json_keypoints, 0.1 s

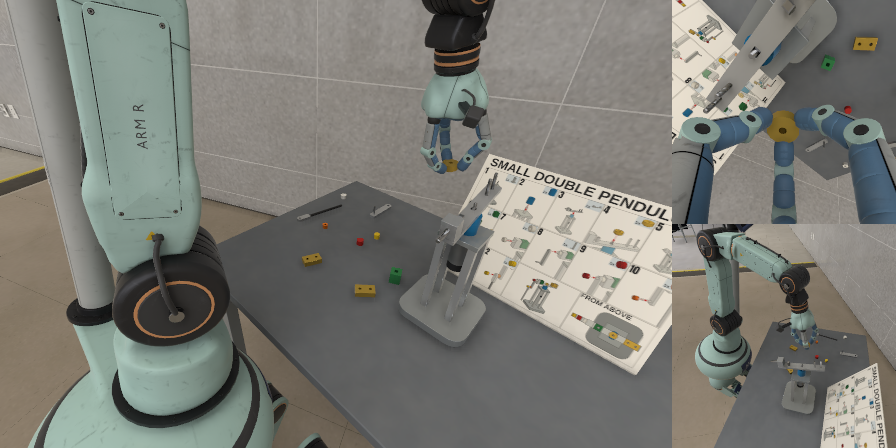R 396 -131 329, 23 -8 -97, -20 97 -13, 22, tips 0 -19 146, 16 9 146, -17 10 147. Base. Camera -110 -336 529, 61 56 -56, 70 -72 4
{"arm": {"points": [367.5, -121.7, 445.1, 399.8, -151.5, 331.5, 391.3, -110.9, 326.1], "thumb": [0.0, -19.4, 146.4], "index": [15.8, 9.2, 145.9], "middle": [-16.5, 9.6, 146.7]}, "base": [0.0, 0.0, 0.000]}

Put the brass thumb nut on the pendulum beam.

{"arm": {"points": [377.0, -163.1, 445.0, 392.3, -189.6, 328.1, 390.9, -162.6, 325.0], "thumb": [0.0, -8.9, 141.7], "index": [3.0, 2.2, 139.1], "middle": [-2.5, 0.6, 139.6]}}
